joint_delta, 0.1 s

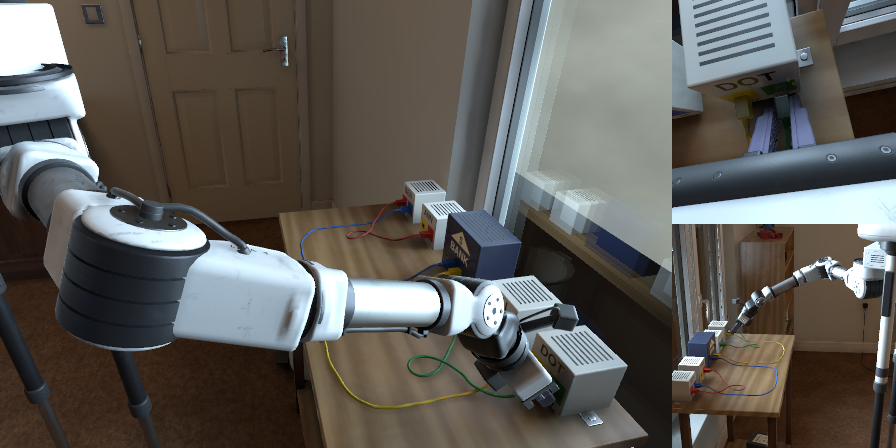R joints 44 93 -114 87 -108 32 -145, 924 17 36, 58 23 -78, 37 -93 0, 14. Torso joints 627. Base. Camera 714 -459 538, -16 87 -47, 98 18 0

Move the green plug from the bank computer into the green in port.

R488496501481511498488486 B500500500
